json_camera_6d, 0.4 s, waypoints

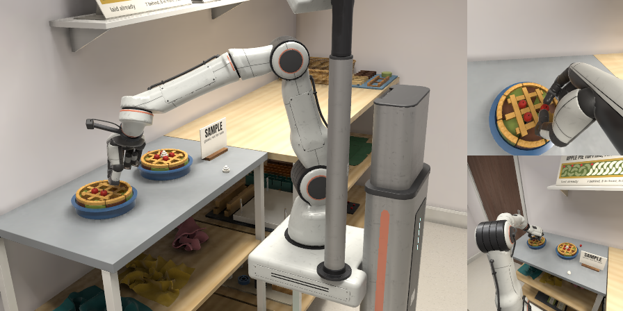R -358 79 1604, -20 94 29, -26 -33 90, 5, tips 24 47 154, 26 83 156, 9 64 89, -14 60 80, -31 59 73. Base. Camera 1564, -4 -93 -35
{"arm": {"position": [-0.358, 0.079, 1.604], "rotation": [-0.943, -0.107, -0.315, -0.265, -0.333, 0.905], "gripper": 0.005, "thumb": [0.024, 0.047, 0.154], "index": [0.026, 0.083, 0.156], "middle": [0.009, 0.064, 0.089], "ring": [-0.014, 0.060, 0.080], "little": [-0.031, 0.059, 0.073]}, "base": [0.000, 0.000, 0.000]}

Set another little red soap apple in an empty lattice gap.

{"arm": {"position": [-0.359, 0.088, 1.608], "rotation": [-0.947, -0.109, -0.302, -0.251, -0.332, 0.909], "gripper": 0.000, "thumb": [0.025, 0.052, 0.152], "index": [0.026, 0.077, 0.154], "middle": [0.009, 0.064, 0.089], "ring": [-0.014, 0.060, 0.080], "little": [-0.030, 0.059, 0.073]}, "base": [0.001, 0.000, 0.000]}
